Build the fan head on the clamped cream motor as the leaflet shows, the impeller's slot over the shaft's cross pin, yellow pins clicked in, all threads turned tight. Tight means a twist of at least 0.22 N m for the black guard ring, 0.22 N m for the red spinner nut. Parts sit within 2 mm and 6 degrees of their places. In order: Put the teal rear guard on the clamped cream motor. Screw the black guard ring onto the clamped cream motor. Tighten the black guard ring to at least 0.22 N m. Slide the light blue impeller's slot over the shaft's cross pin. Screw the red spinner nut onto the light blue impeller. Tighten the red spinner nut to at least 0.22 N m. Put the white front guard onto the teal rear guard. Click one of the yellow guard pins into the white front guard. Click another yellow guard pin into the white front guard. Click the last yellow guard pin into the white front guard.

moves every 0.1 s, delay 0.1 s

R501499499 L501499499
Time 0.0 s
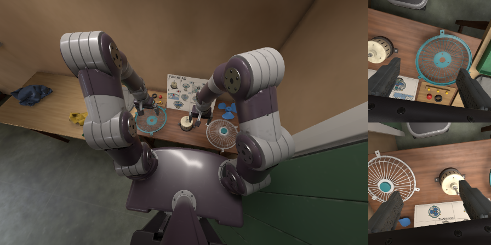C564 R525666333500600500401500511094e537549300 L449664346500600500401500511094e455547309

B504502499
B513509496
B525517492
R497501504 B535523489
B543528488
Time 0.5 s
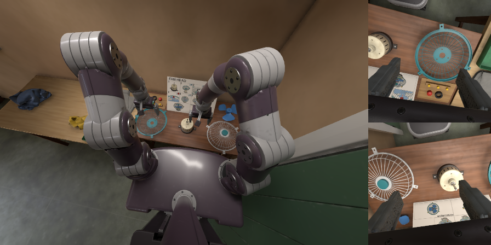C564 R524666334499600501401499511094e536549303 L449663347499600501401499511094e453547312

B546531487
B546530486
B542527487
B535523489
B524516493
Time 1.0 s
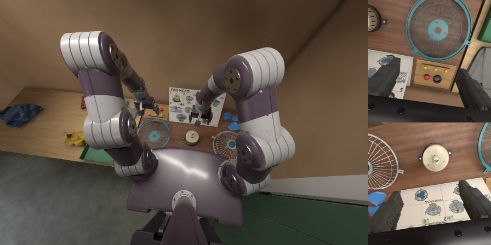C565 R525666332500600500401500511094e538549298 L449664345500600500401500511094e455546307

B512508497
hold
hold
hold
hold
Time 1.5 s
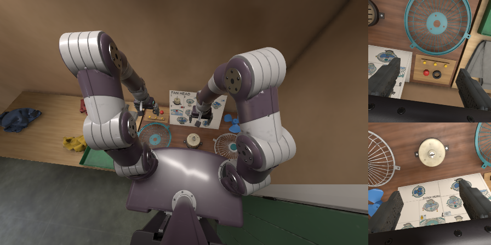C564 R524666334500600501401500511094e537549301 L449663346500600500401500511094e454546310

hold
L499500501
hold
hold
hold
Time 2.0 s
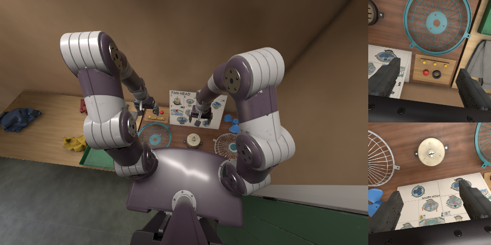C564 R525666333500600500401500511094e537549300 L449664346500600500401500511094e455547309

hold
R500503500 L500502500
R500509500e500509501 L500509500e500509501
R501516499e500517500 L501516499e500517500
R501522498e500522501 L501522498e500522501
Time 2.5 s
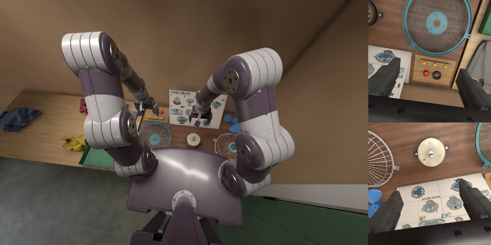C564 R525667333500600500401500511094e537548301 L449664346500600500401500511094e454546310

R501523498e499523502 L501523498e500523502
R501522498e500522501 L500521499e500522501
R500520499e500521500 L500519499e500520500
R500520499e500521500 L501520499e500521501
R501519499e500520500 L501520499e500521501
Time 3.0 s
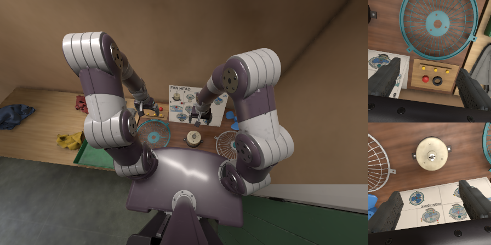C564 R525668333500600500401500511094e537549302 L449665346500600500401500511094e454546311

R501518499e501519499 L501518499e500520499
R501513499e502516496 L500512499e501516495
Le500508495
hold
hold
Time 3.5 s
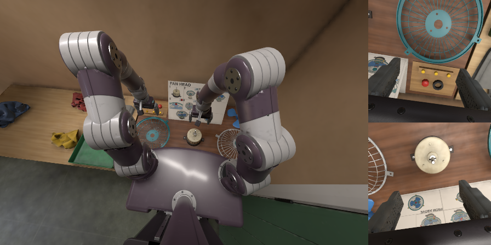C564 R525666333500600500401500511094e538549300 L449663346500600500401500511094e454546309

L501501499
hold
R498501499500499500488 L499501498500500500493
R486505499500496500500 L492507494500498500500
R472510500500493500472 L483516490500496500489
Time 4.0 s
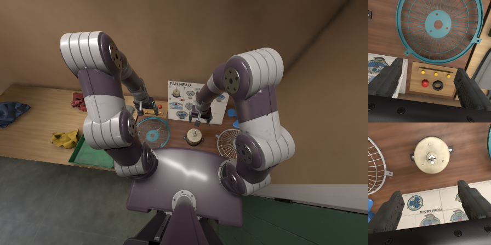C564 R522667333500600500400500509082e535550301 L447665345500600500400500510087e453547310

R460514501500491500500 L473524487500495500500
R453517502500489500486 L468529484500494500488
R452521502500489500500 L466530483501494501500
R453524501500490501491 L467530482501494501489
R456528502501492501500 L467531482500493501500
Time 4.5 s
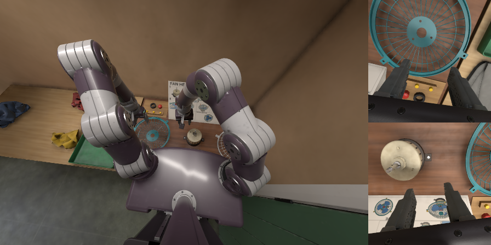C564 R498678334501600499401501490039e519562305 L431681337501600500400501499053e440557316

R459532502501494501496 L467531482500493501488
R461535502 L467530483500493501500
R465537502 L468529483500494501493
R471533501 L472525485500495501500
R477526501 L479519488500496501500
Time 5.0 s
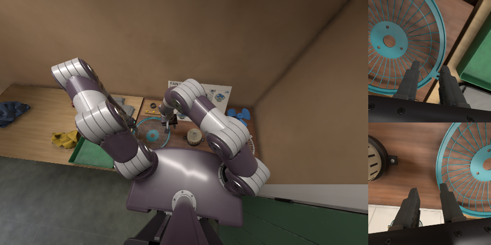C564 R478697336501600500401501485035e504582308 L413698327501600499401501487034e422571317

R488514500 L489510493501497501500
R497504499 L497502497
R501500499
R501500499500499501500
hold
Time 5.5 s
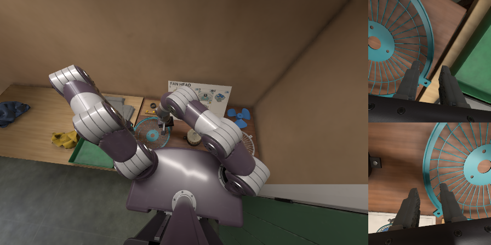C564 R474701336500600500401500484035e502586309 L410701326500600500401500484034e419574316

hold
R501499499
hold
R502498499
hold
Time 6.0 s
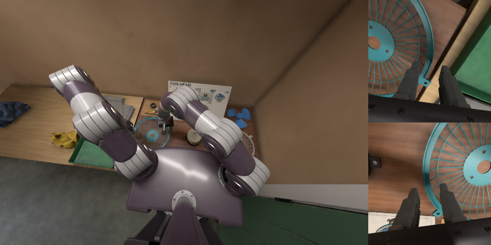C564 R474701336500600500401500484035e502586309 L410701326500600500401500484034e419574316

R501498499
hold
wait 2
R503508498 L501508498
R504517497500501500500 L501518497
R503519498e498509503 L501520498e498521502
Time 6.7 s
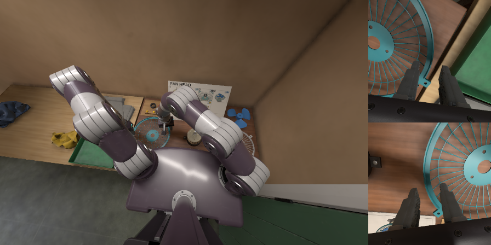C564 R475703336500600500401500484035e501589310 L410704326500600500401500484034e417578318

R502516499e497506504 L501518499500501500500e501520499
R502515498e497506504 L501516499e501517499
R501513499e497505502 L501513499e500515499
R501508499 L501507499e500509499
hold
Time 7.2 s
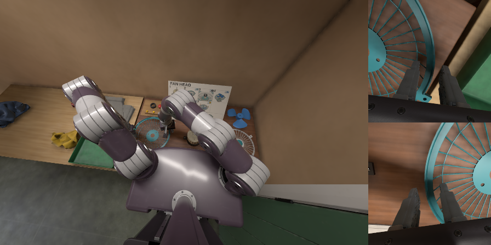C564 R476712335500600500401500485035e499594312 L410713325500600500401500485034e418587317

R500499499
R500499499501500500465 L501498499500500500466
hold
hold
hold
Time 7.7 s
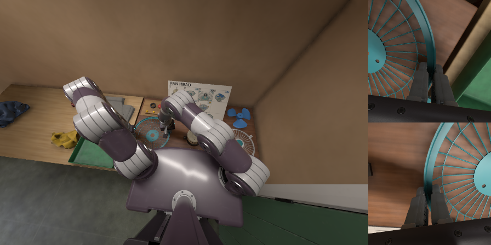C564 R475712336500600500401500485012e499594312 L411713325501600500401501485012e418586317

hold
hold
R503486499 L501487499
R505473498500499500500 L504474499e510477491
R511466496500500500500e503485499 L510466500501501501500e516470490
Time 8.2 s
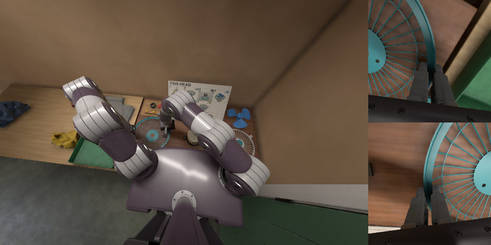C565 R476708335499600501401500486012e501588310 L411709325501600499401501485012e420581315

R518463495499501499500e514466494 L516462500501502501500e521467490
R525461493499502499500e518462495 L524461501500503500500e526466491
R531462492499503499500 L529463502500504500500
R533464492499503499500 L532464502500505500500
R534464492499503499500 L533464502500505500500
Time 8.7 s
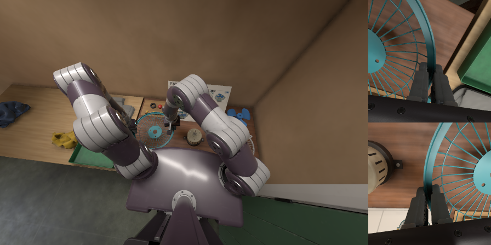C564 R488689333499600501400499491012e512568307 L423690326501600500401500489012e435563310

R536466491499503499500 L535466501500505500500
R539469490499504499500 L537470501501505500500
R542474490500505499500 L541475502501506500500
R545480489499505499500 L544480502500507500500
R547486488499505498500 L546485502500507500500
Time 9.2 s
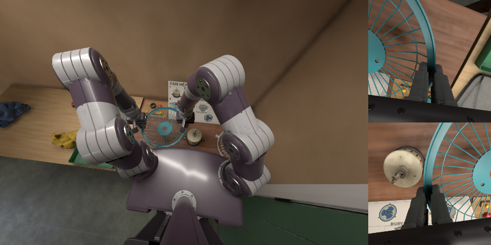C564 R509672329498600501400498501012e528552302 L443674329500600500400500499012e452551304

R548491488499505498500 L546490502500507500500
R548495487499505498500 L547495501501507500500
R549498486499506498500 L548498501501507500500
R549499486499506498500 L548498501501507500500
R548499487499506498500 L547498501501507500500
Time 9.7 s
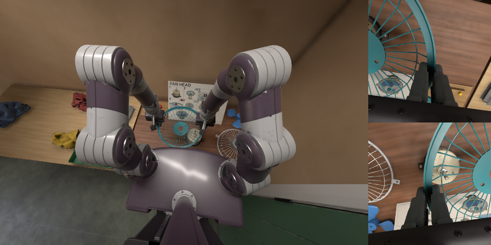C564 R535669323498600501401498513012e544546299 L470671331500600499401500511012e467549303

R542499488499505498500 L541499500501506500500
R534499490499504499500 L533499500500505500500
R519498494 L518499500
R506499497
L497499499501501500500
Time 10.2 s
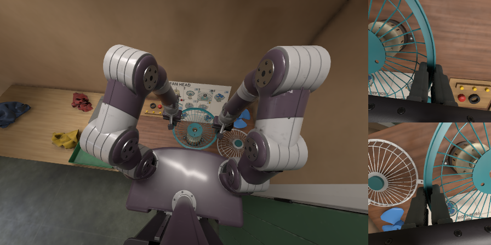C564 R551669319499600501402499520012e552545298 L487670331500600499402500519012e474550303

hold
R501500499 L498501499
R501509499 L499508500
R501519499500500500500 L499516501501501502500
R500523500 L498520502
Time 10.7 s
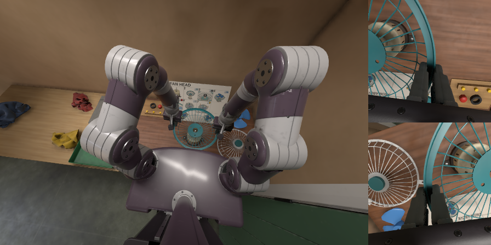C564 R551672318499600500402499521012e552549303 L487673332500600500402500520012e476553306

R500524500500500501500 L498522501501501502500
R500524498 L498522500
R500520497 L498519498
R500515498 L498514499
R500511499 L498510500
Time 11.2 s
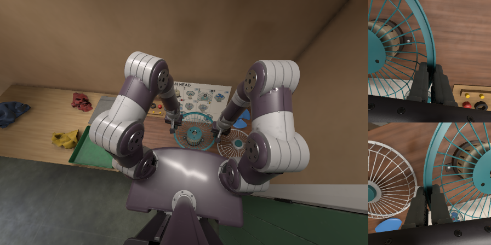C564 R551685318498600500403498522012e553560305 L487685332499600500402499520012e480561313

R500508499 L498508500
R500507499 L498507499
R500505500 L497505500
hold
hold
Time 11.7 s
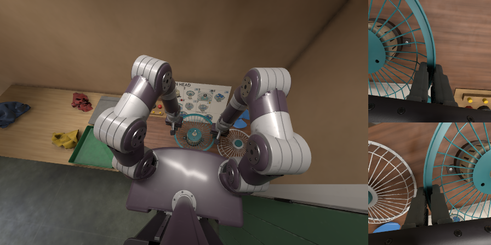C564 R552689318498600501402498522012e553563306 L488689332499600500402499520012e481564315

hold
R500503499 L498502499
R500507499 L498505500
R500508499 L498507500
R499507499500499499500 L498506499
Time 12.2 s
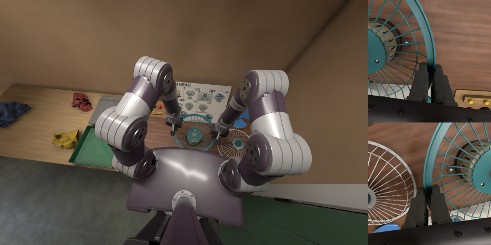C564 R552691318498600501403498522012e553565306 L488691332499600500402499520012e481566316

R499504499 L497503499
hold
hold
L498501500500501501520
R500501499500499499520 L497499500500501501521
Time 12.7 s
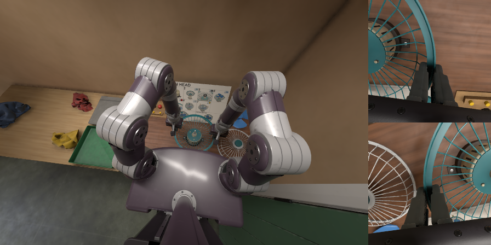C564 R552692319498600501402498522012e553566307 L487692332499600500402499521019e481567317

L495489503500499500500
R500499499500499500514 L492478507500497500504
R502488502 L481484517500493500500
R508480506500499500504 L471495527500489500504
R520487515500498499500 L466501534500488500500
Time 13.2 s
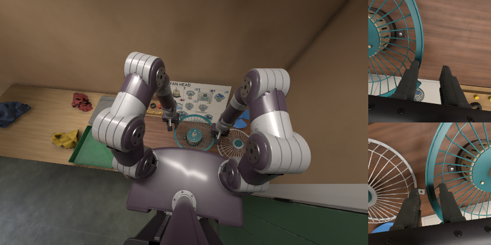C564 R554687320498600501402498520037e554562308 L479686340500600500401500511041e473563318

R532497524500497499503 L464503536500487501504
R539502527500496499500 L465504536500486501500
R540503526500496499504 L466505535501487501504
R540503526500496499500 L466507535501487500500
R540503527501496499504 L467509536501486500505
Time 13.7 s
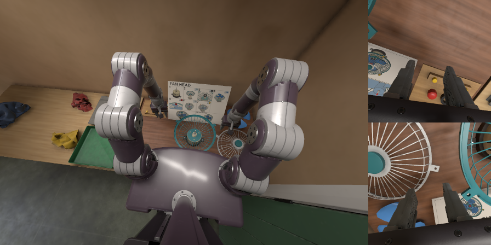C564 R573687334498600500401498513044e569564314 L459689359500600499401500486049e459569327

R539504529501496499500 L470512538501486501500
R538506530500496499504 L472515540501487501504
R537508530500496498500 L475518540501487500500
R536510530501496498504 L477520540501486500504
R534513531501496499500 L478521539501486500500
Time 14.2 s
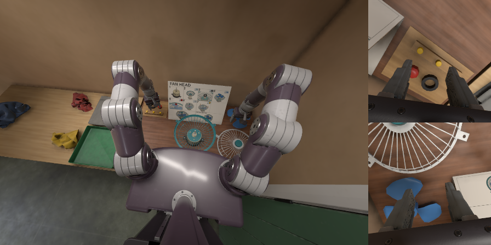C565 R594691351499600500400499505056e580574319 L444698381500600499408500460062e450586338

R532515532501495499504 L478520538501487500500
R530517532501495499500 L481518533501489500500
R528518531501496499500 L486514525501492500500
R524516527501497499500 L493508514501495501500
R519512521501498499500 L497502504501498501503
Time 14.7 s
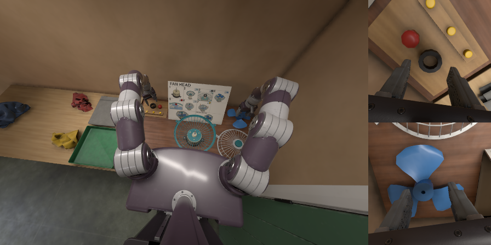C565 R609701368499600500400499497060e588593325 L435707396500600499417499444062e445605343

R510506511
R503501503501499499503
hold
L500500499
hold
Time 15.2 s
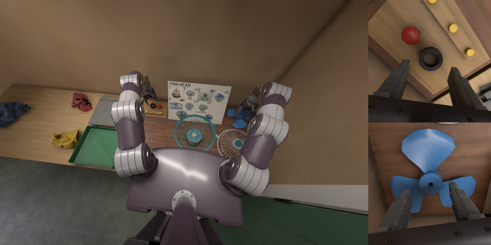C565 R612703371500600500400500496063e589598326 L435707396500600500417500444065e445605343

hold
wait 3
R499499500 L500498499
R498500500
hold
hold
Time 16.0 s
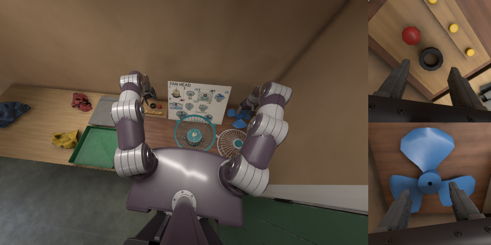C565 R611703372500600500400500496063e589598327 L435707396500600500417500444065e445605343

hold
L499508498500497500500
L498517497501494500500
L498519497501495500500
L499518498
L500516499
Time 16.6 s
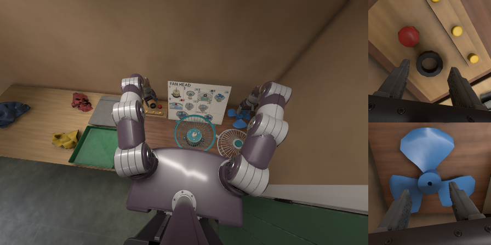C565 R611703372500600500400500496063e589598327 L434714395500600500421500439065e445611344

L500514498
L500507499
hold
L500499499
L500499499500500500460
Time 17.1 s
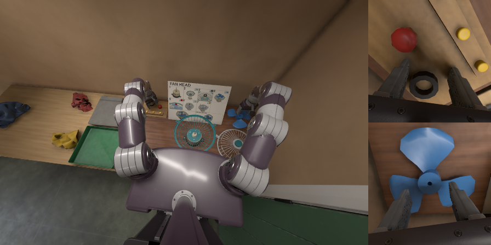C565 R611703372500600500400500496063e589598327 L434719395500600500421500439065e445615344

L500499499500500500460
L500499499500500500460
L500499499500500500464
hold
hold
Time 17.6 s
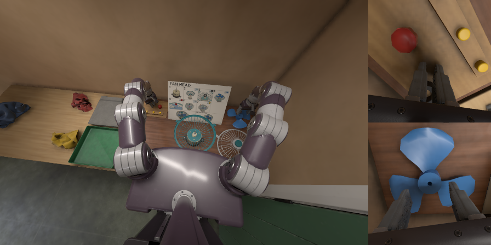C565 R611703372500600500400500496063e589598327 L434719395500600500421500439000e445616344

hold
hold
L499486499500504500522
L498475500501508500540
L495476504501513500533
L492483509500516500517
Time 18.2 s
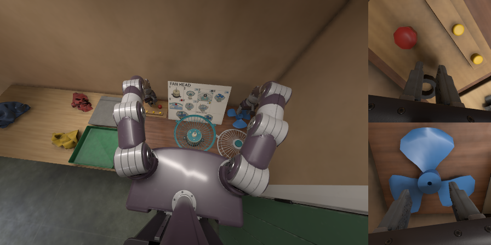C565 R611703372500600500400500496063e589598327 L434712396500600501416500446041e444609343

L489490514501517500500
L488495516501517500508
L490497513501515500500
L492497510502512500500
L495497505
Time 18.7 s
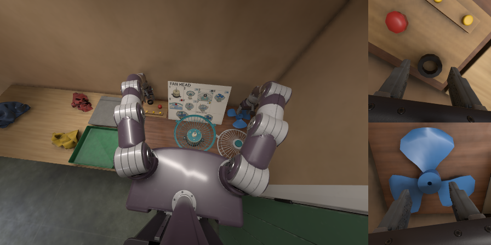C565 R611703371500600500400500496063e589598326 L428708403500600502403501475063e442615344

hold
L500499499500500501500
hold
hold
L501507499500501500500
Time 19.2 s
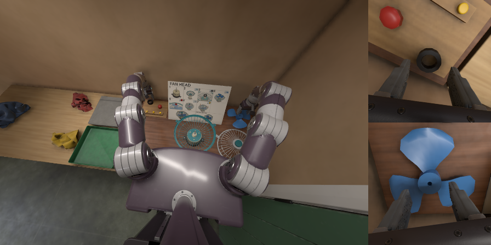C565 R611703372500600500400500496063e589598327 L427708405500600503403500478063e442616344

L501515500
L500517500501501500500e501522500
Re500502500 L500515499e500518500
L500513499
L500511499
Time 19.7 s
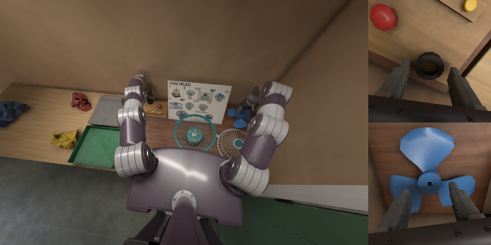C565 R611701371500600500400500496063e589596326 L427714405500600503402500479063e442625344

L500507498
hold
hold
L500498499500500500460
L500498498500500500460
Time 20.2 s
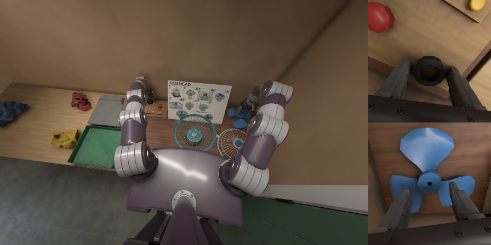C565 R611701372500600500400500496063e589596326 L427717405500600503402500479063e442628343

L500499498500500500460
hold
hold
hold
L500498498500500500460
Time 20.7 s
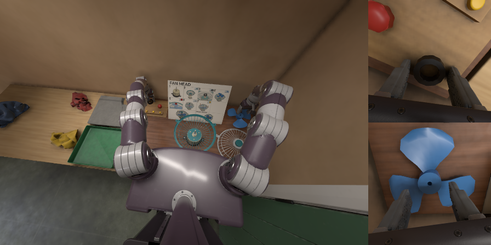C565 R611701372500600500400500496063e589596326 L427717405500600503402500479047e442629343

L500498498500500500490
L501499498500500500490
L501499498500500500490
hold
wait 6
L500498497
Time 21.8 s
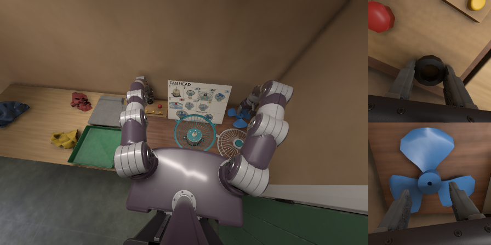C565 R611701372500600500400500496063e589596326 L427717405500600502402500479048e442628343

hold
hold
hold
L502485496500499500500e500473504
L505471491500497500500
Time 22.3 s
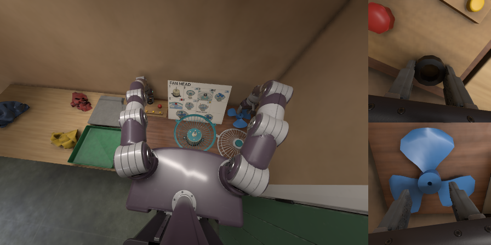C565 R611701372500600500400500496063e589596326 L428717404500600502402500479048e442622344

L512466478500492500500
L519467466499487499500
L522467460499484499500
L523469459498484499500
L524470459498484499500
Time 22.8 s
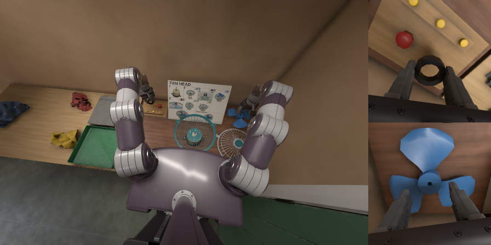C565 R611701372500600500400500496063e589596327 L436699391499600504409501459048e446587341

L524471459498483499500
L524472459498483499500
L526473460498484499500
L529476461498483499500
L533479462499482499500
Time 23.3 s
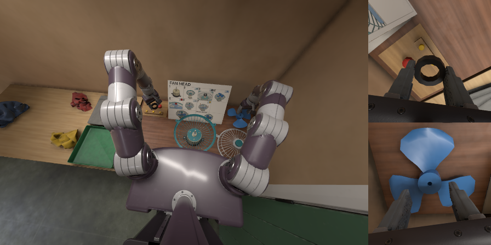C565 R611701372500600500400500496063e589596327 L453683368500600503429501430048e456566329

L537484465499483499500
L541488466498483499500
L543491469499483499500
L544494470499484499500
L545495471499484499500
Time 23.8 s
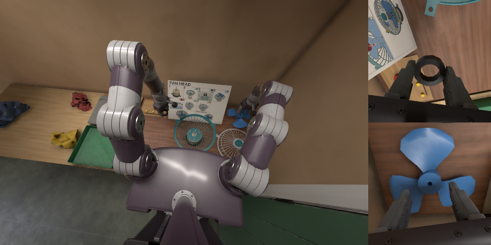C565 R611701372500600500400500496063e588596327 L473677352499600502452502412048e470556319

L545495471499484499500
L545496471499484499500
L545496471499483499500
L545495470499483498500
L544495471499484498500
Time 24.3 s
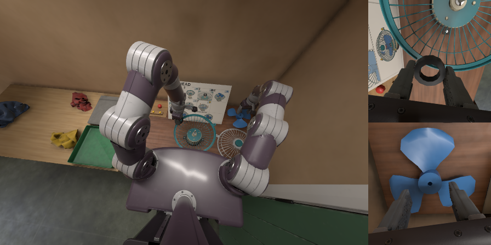C564 R611701372500600500400500496063e588596327 L499675338499600501482501402048e486554309

L543498472499484499500
L541502474499483499500
L528514481499484499500
L514526490499486499500
L505530496500488499500
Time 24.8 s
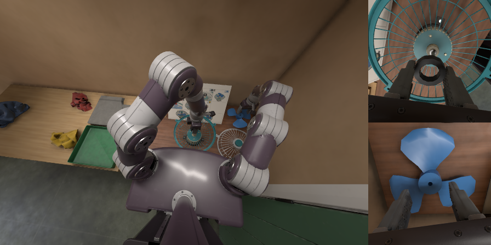C564 R611701372500600500400500496063e588596327 L519679326499600500512500401048e499559306

L501527499500491499500
L500516499500495499500
L499504499501498499500
hold
hold
